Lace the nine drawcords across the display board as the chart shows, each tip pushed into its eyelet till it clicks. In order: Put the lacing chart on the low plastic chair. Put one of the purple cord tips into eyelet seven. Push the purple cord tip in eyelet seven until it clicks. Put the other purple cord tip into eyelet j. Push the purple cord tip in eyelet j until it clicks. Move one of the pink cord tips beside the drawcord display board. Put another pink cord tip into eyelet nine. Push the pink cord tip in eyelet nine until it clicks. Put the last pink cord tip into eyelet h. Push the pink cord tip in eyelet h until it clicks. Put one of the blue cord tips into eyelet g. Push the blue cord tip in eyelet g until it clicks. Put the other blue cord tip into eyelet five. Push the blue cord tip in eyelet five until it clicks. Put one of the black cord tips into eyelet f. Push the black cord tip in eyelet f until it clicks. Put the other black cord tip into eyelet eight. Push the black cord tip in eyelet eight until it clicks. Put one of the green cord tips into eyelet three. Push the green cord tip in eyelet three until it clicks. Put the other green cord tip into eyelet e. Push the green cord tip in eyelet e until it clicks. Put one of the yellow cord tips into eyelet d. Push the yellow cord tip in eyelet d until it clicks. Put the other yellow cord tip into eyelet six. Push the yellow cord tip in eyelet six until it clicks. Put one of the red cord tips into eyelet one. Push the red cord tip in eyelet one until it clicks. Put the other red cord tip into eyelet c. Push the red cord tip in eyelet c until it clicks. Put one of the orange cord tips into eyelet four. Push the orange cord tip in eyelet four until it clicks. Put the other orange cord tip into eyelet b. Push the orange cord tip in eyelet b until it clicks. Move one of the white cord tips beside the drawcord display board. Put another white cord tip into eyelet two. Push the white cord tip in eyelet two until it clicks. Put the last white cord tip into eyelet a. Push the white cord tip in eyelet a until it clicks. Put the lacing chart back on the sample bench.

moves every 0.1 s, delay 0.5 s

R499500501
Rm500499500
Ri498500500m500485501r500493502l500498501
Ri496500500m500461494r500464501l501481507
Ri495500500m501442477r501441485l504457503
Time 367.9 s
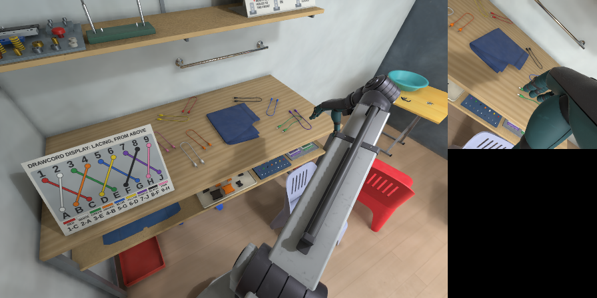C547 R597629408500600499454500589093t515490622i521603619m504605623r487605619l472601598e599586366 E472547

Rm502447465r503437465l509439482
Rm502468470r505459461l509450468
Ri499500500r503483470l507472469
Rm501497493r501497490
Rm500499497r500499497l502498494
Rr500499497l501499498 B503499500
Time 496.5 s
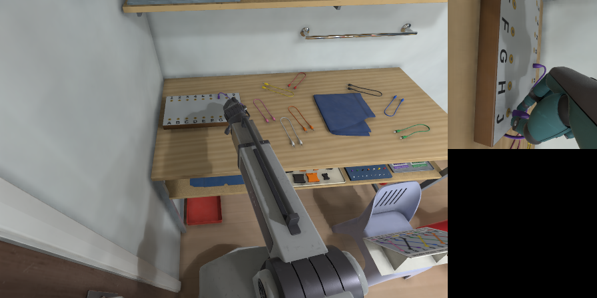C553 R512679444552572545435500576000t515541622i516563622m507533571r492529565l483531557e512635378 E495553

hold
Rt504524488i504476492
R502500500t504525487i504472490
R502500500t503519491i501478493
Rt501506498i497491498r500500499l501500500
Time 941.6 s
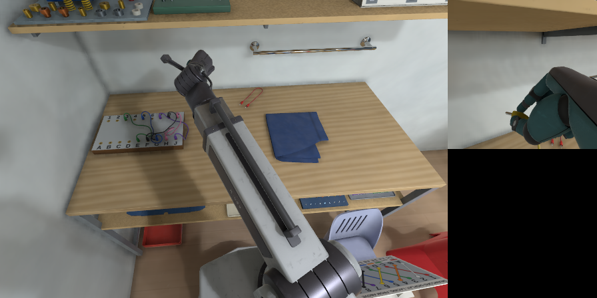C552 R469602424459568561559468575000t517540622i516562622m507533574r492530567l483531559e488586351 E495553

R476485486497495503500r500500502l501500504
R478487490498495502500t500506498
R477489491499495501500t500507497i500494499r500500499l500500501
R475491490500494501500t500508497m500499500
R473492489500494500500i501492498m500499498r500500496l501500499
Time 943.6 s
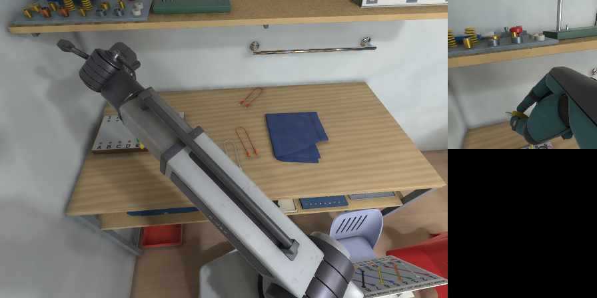C552 R417585397441568544542479588000t517540622i516563622m507533577r492530569l482531562e456568335 E495553

hold
R480496493500498500500
R459493484500495500500
R451492481500494500500
R452491482500495500500
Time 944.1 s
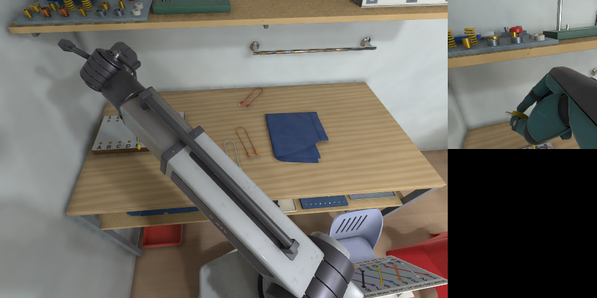C552 R417585397441568544542479588000t517540622i516563622m507534577r492530571l483530563e456568335 E495553

R452491482500495500500
R453492482500494500500t500506498i501493499r500500498
R455493482500494501500t500507498m500499499r500500497l501501499
R458494484500495501500t500508497i501492498m500499498r500500496
R462495486i501492498m500499497r500499496l501500498
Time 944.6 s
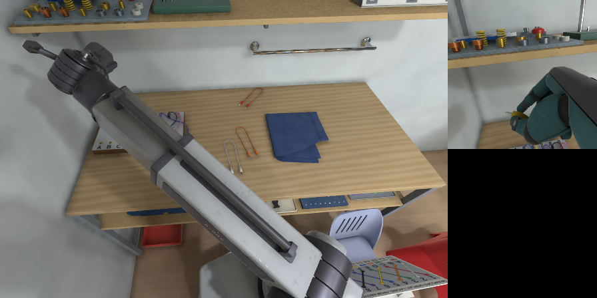C553 R397586385438568540535479591000t517540622i516563622m507534577r492530571l483531563e441569327 E495553

R466496487499497500500m500499497r500499496l501500498
R472497489
R477499492m500500498r500500497
R481500493t500507498i501493499
R484499494t500505498i500495499m500500501r499500500l501500502
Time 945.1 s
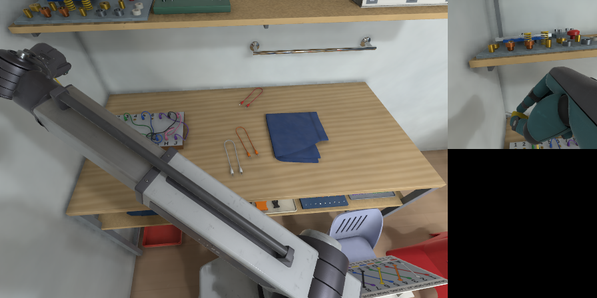C553 R372582375435568535528479594000t517540622i516562622m507533576r492530568l483531561e421565321 E495553

R488499496m500500502r499500501l501500503
R492499498m500500503r499500502
R497500499r500500502l501501503
R500500501
hold
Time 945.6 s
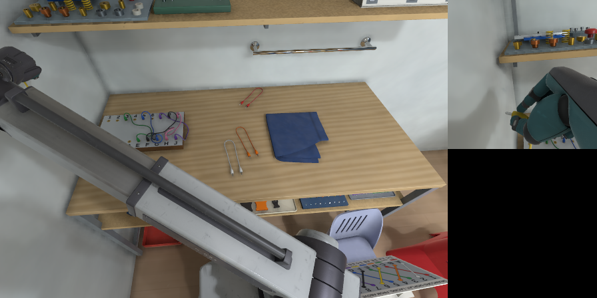C553 R359582369435568533526479594000t517541622i516562622m507533574r492529566l483531559e409564317 E495553

hold
Rt501506498i501496499m500501502l500500502
hold
R501505501
R501512501
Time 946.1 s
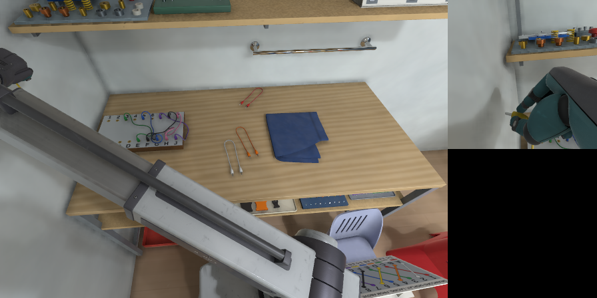C553 R356582368434568533526479594000t516540622i516562622m507533576r492529570l483531562e407564316 E495553

R502521502
R503528502
R508535503
R516541505
R526538509
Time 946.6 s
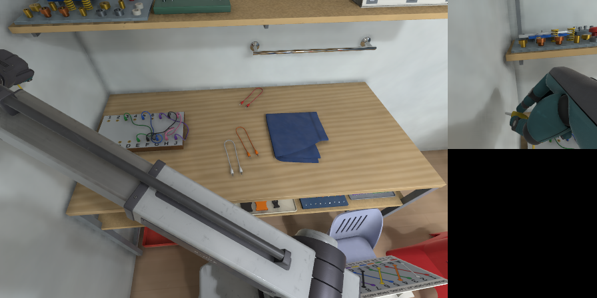C553 R356584368434568533526479594000t517540622i516562622m507534577r492529570l482531563e407566316 E495553

R535531512
R541525513
R544520514t500507498i500495499l501500500
R545520515t500508497m500499500r500500498
R545521514t500509497i500494499m500499499r500500497l501500499
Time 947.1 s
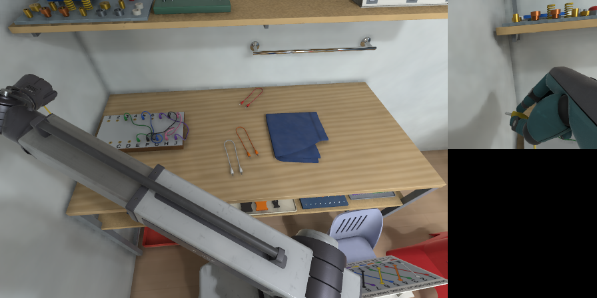C553 R363604370434568533526479594000t517540622i516562622m507534577r492529570l482531563e414583317 E495553

R543522514i501493498m500499497l501500498
R542524514t501509497r500500497l501500498
R542526514m500499497r499500497l501500498
R542527513m500499497r499500497
R541527513
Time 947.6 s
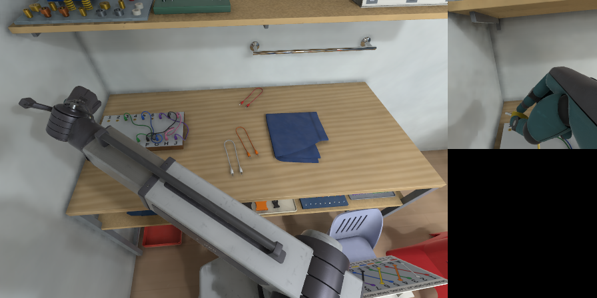C553 R386616377434568533526479594000t517540622i516562622m507533577r492529570l483531562e436595322 E495553

R540528513
R539529513
R538531512499501500500
R534535511
R527538509
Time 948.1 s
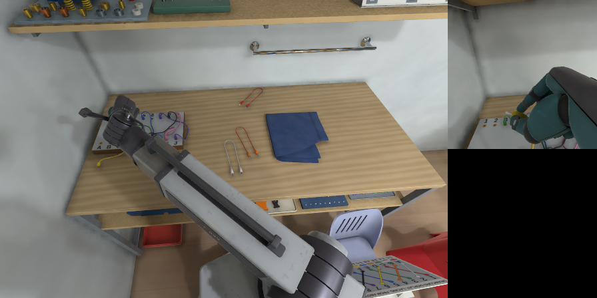C552 R409626388434568533526479594000t517541622i516562622m507533574r492529567l483531559e457603330 E495553

R506539505
R482538501499500500500
R467535499
R463532497
R466531497
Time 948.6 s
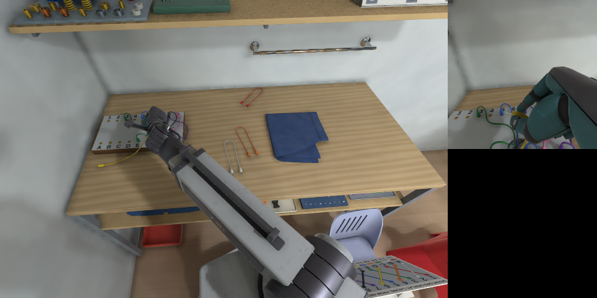C552 R427645394434568533526480594000t517541622i516562622m507533574r492529566l483531559e473617333 E495553

R472530498
R482528499
R491525500t500507497i501493499r500500498
R497519500i501494499r500500499
R500512501t500505498i501495499m500500502r500501500l501500502
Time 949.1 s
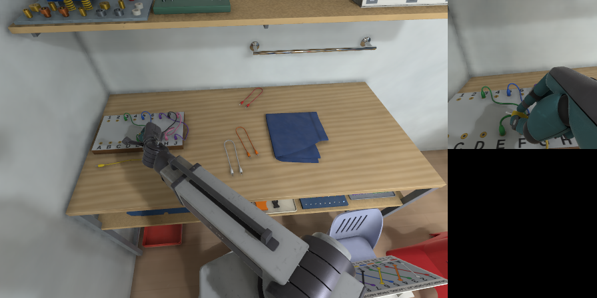C552 R412664393434568533526480594000t517541622i516562622m507533573r492529566l483531559e459633334 E495553

R501506501m500501503r500501502l501500503
Rm500501504l501500504
Rr499500502
hold
R501500501
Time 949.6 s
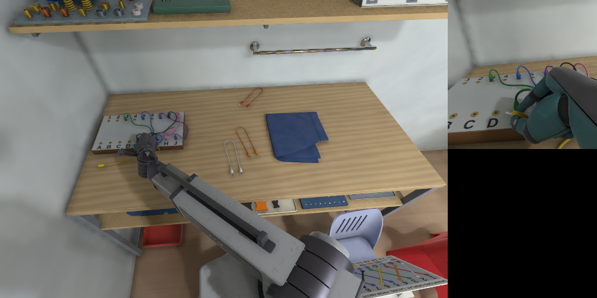C552 R406676392434568532526480594000t517541622i516563622m507533574r492529566l483531559e453643334 E495553

R500503501499500500500
R500507501
R500508502
R501507502
R501506502
R501506502
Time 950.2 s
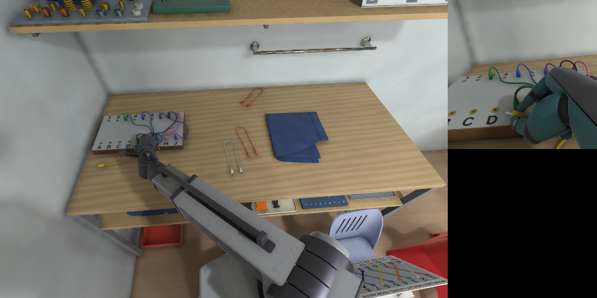C552 R406678392434568532526481595000t517541622i516563622m507534577r492530570l483530563e453644334 E495553

Rt498504498i500495499m500500502l501501502
Rt497504499
Rr500500501
hold
Rt498506498i501493499m500500501
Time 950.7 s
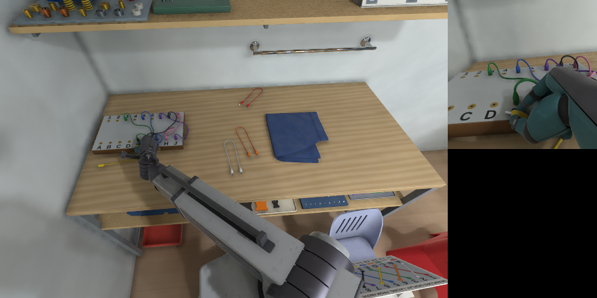C553 R406685389434568532526481595000t519541622i516564622m507534577r492530570l483530563e453651332 E495553

Rt498510496i501488498m500500499r500500498l501500500
R501500501t499512495i502486497m500499496r500499496l501500497
R501498501l501500496
R501497501t499513495i502487497m500499496r500499496
R501492501t499510496i501491498m500499496r500499496l501500497
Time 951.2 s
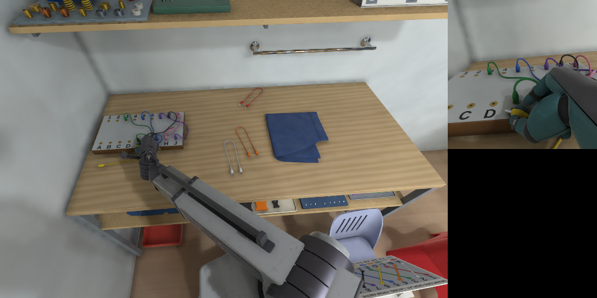C553 R405685389434568532526481595000t518541622i516564622m507534578r492530572l483531564e453651332 E495553

R500486501500499500500t499507498i501495499m500500497r500500497l501500499
R499477502499498497500m501500500l501500501
R499471504498497495500m500500502r500501500
R498468507496496492500t500508497m500500503l501500503
R496468509496495488500t500510496i500494498
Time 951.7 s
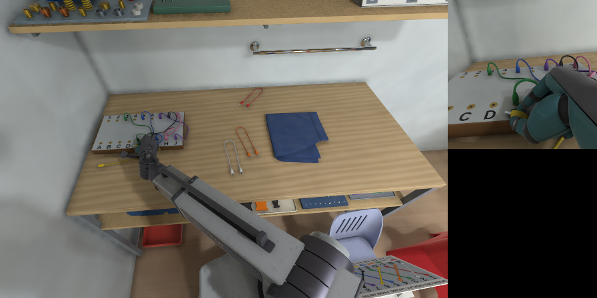C552 R406679393434568532526481595000t516540623i516562622m507533574r492529567l483531559e453645335 E495553

R494469509496494487500t500509497i500494499r499500500
R494471510496493486500t501507497
R495474510496493486500
R495476509496493486500
R495477509497493486500i501494499
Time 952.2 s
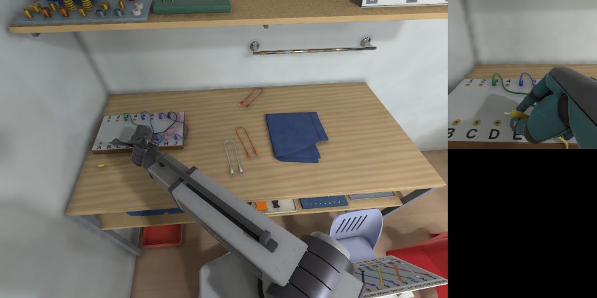C552 R405664395442578524518483597000t516539623i516563622m507533574r492529568l483531560e451629340 E495553

R494478509498492485500i501495499m500501502
R494481508498492485500
R494484507499493486500
R494488506499493485500
R494490505500492485500
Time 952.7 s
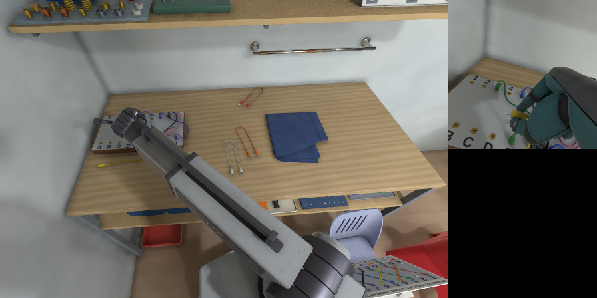C552 R402651399463592512501488599000t516539623i516562622m507533575r492529568l483530561e443609349 E495553

R495493505500492485500
R495496504501492485500
R494499503502492485500
R494502502502492485500
R495506501502491485500
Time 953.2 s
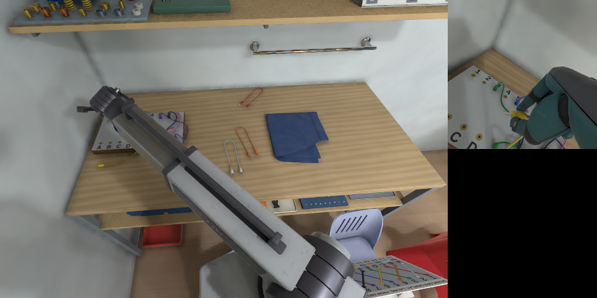C552 R399643402489599506484492598000t516539622i516562622m507534576r492529568l483530561e432598356 E495553

R495509500503491485500
R494511499504491485500
R494514498504491485500
R495518498504491485500
R495520497505491485500
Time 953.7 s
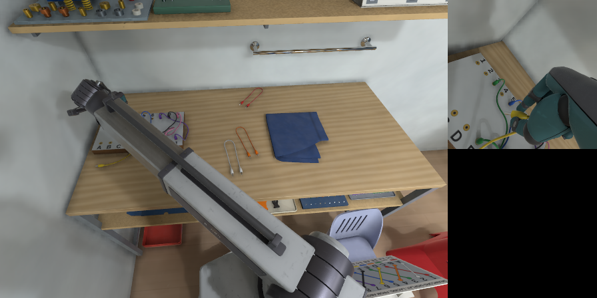C552 R397643403517598510466496594000t516539622i516562622m507534576r492529568l483530561e421596358 E495553

R496522497506490486500
R496524497506490487500
R496528497507491487500
R496531497507492488500
R497531498504494492500
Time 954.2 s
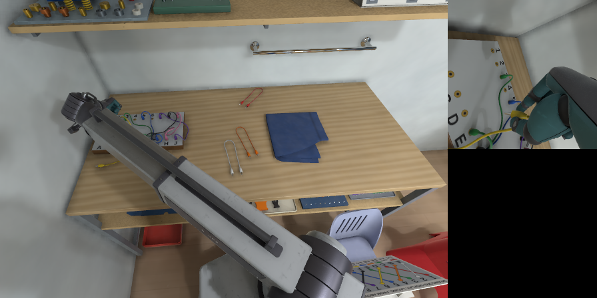C552 R394651402542588523450501587000t516539622i516562622m507534576r492529568l483530561e411606354 E495553

R499528499502496496500
R501522501
R501514501
R501507501500500500500
hold
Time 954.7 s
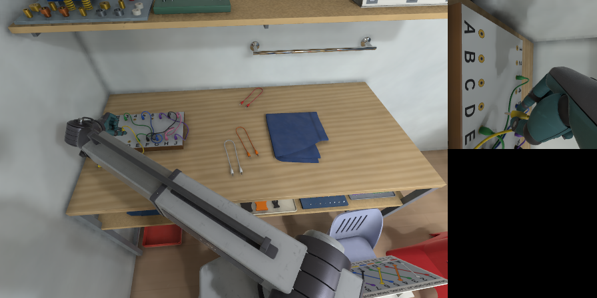C552 R392666401555573540437505578000t516539622i516562622m507534576r492529568l483530561e406623348 E495553

hold
hold
hold
R502500501502500503500
R502502501504500505500t502508497i500495499
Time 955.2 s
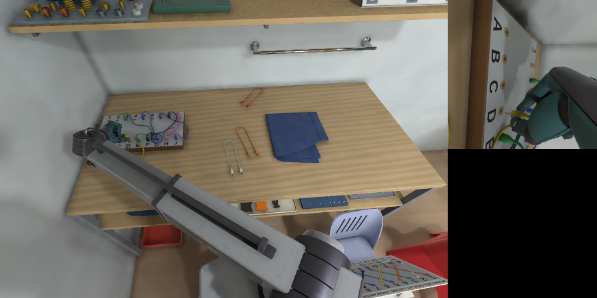C552 R392673401555572542436505577000t516539622i516562622m507534576r492529568l483530561e406630347 E495553

R501503501504500504500
R501504501
R501504501
R501503501
R501503500
R501503500
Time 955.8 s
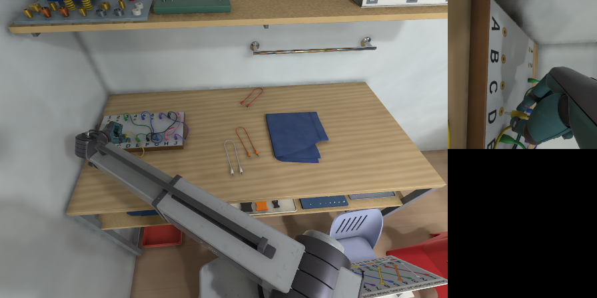C552 R393674401552573545436498577000t517539622i516562622m507534576r492529568l483530561e408632346 E495553

hold
hold
hold
R501501501t501511496i501491498m500499499
R501502501m500499497r500500497l501500499
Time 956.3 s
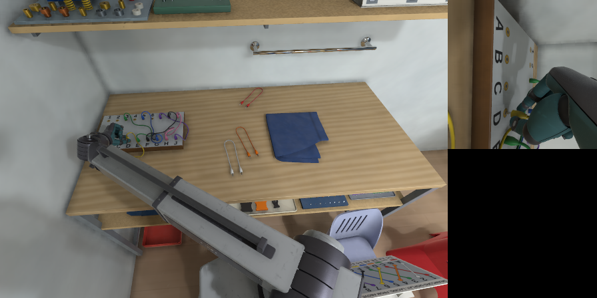C552 R393676401552573545436498577000t517539622i516562622m507534576r492529568l483530561e408634346 E495553

R501502501t501512496m500499496r500500496l500500498
R502503501t502514495i502488497m500499496
Rt502515494i502486496m500500497r500500496l501500498
R501503501t503517493i503483495m500500497
R501503501t503518492i503481495
R501503501t504520490i504479493
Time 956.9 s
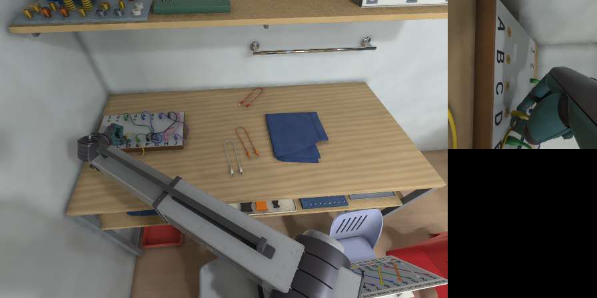C553 R392681397551573545436498577000t516540622i516562622m507533575r492529568l483530560e408639342 E495553

Rt504521490i504478493
hold
hold
hold
R501500501t504524488i502472490
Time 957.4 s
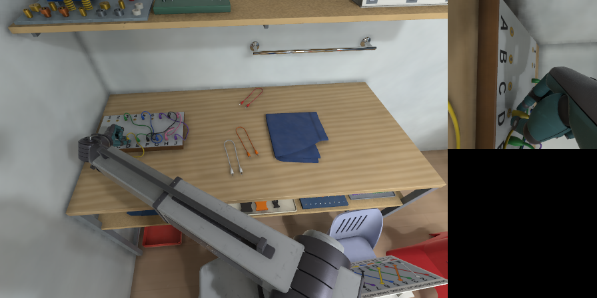C553 R392682397551573545436498577000t516541622i516562622m507533571r492529564l483530557e408639342 E495553

R501499501t503519491i501477492
Rt501507497i500493498r500500499l500501500
Rt500501499i501502500r500500501l500500501
Rt499500499i499501500r500500501l500499500
R501499500t500500499i501501500r499500500l500499500
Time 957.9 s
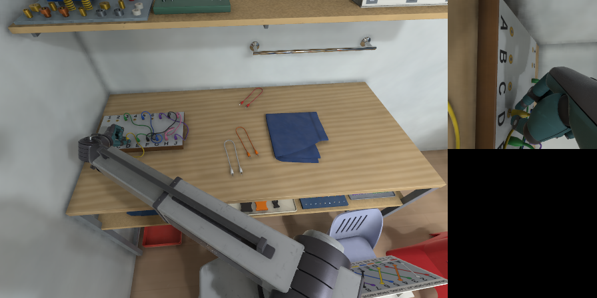C553 R392682397551573546436497577000t516541622i518562623m507533570r492529564l483530557e408639342 E495553

Rt500499500r500500499
Rt500497500i500502500
R501498501499500499500t500497500i500503500
R500495502i500503501
R500494502500500499500t500496500i499501500m500501507r500500503l500501504
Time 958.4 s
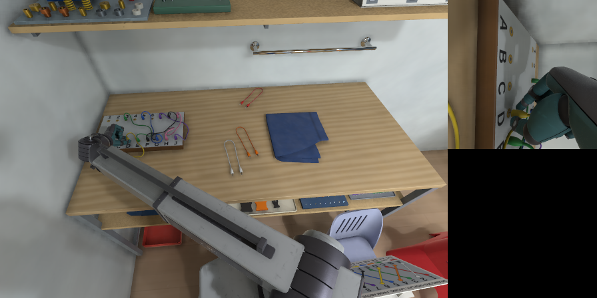C552 R393677401552573545436498577000t516539622i518565623m507533570r493529565l483530557e408635346 E495553

R500495502500500498500t499495500i497499500m500501511r499499506l500501505
Rt499495500i497498499m500502511r499501509l500502510
Ri498498499m500503510l500501506
Ri499497499
Rt500504500i499500500m499502505r500502505l500501506
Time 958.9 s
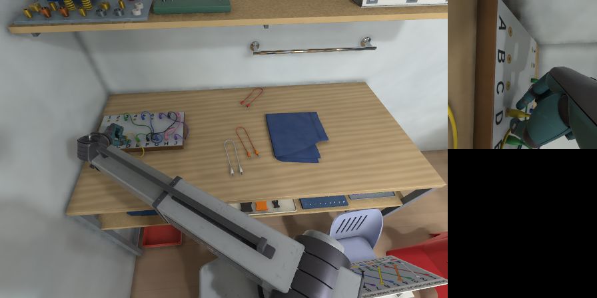C552 R393676401552573545436499577000t516536622i519568623m507533570r493529565l482530557e408633346 E495553

Ri499503501
Ri500502501
Rt500504500i500499500
Ri501495499
Rt499503500
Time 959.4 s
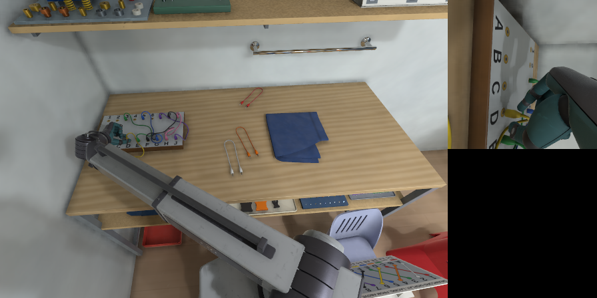C552 R392675401554572545436500577004t515531622i516565622m507536585r492530574l482531565e407632346 E495553

Rt500503500i500499500
Rt500503500i499502500
Rt500503500
Rt500504500i500498500
Rt500504500i501496499
